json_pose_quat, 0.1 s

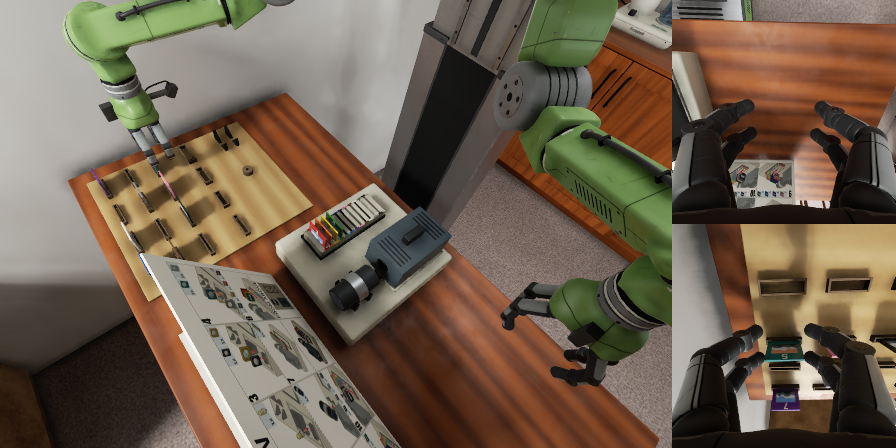R 544 -324 64, 0 0 -100, 0 100 0, 45, tips 19 -31 146, 18 31 147, -18 32 147, -18 -32 147. L 259 443 151, 0 0 -100, 0 100 0, 67, tips 18 41 146, 18 -41 146, -18 -41 146, -18 41 146. Base. Camera 600 329 623, -39 -39 -83, -78 62 8
{"right": {"position": [0.544, -0.324, 0.064], "rotation": [0.002, -0.002, 1.000, -0.001], "gripper": 0.045, "thumb": [0.019, -0.031, 0.146], "index": [0.018, 0.031, 0.147], "middle": [-0.018, 0.032, 0.147], "ring": [-0.018, -0.032, 0.147]}, "left": {"position": [0.259, 0.443, 0.151], "rotation": [0.002, 0.000, -1.000, 0.002], "gripper": 0.067, "thumb": [0.018, 0.041, 0.146], "index": [0.018, -0.041, 0.146], "middle": [-0.018, -0.041, 0.146], "ring": [-0.018, 0.041, 0.146]}, "base": [0.000, 0.000, 0.000]}

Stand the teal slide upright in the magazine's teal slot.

{"right": {"position": [0.542, -0.317, 0.084], "rotation": [0.002, -0.003, 1.000, -0.001], "gripper": 0.046, "middle": [-0.018, 0.031, 0.147], "ring": [-0.018, -0.030, 0.147]}, "left": {"rotation": [0.001, 0.000, -1.000, 0.002], "thumb": [0.018, 0.042, 0.146], "index": [0.018, -0.042, 0.146], "middle": [-0.018, -0.042, 0.146], "ring": [-0.018, 0.042, 0.146]}}
